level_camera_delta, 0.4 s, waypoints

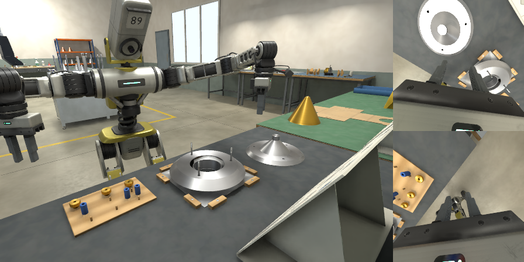R -476 263 539, 0 100 0, -100 0 -4, 32. L 242 201 799, 0 100 0, -39 0 -92, 53. Base. Camera 1224, 0 34 94, 100 1 0

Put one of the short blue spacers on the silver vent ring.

R500499500500500500500 L500499499500501500500 B543505614
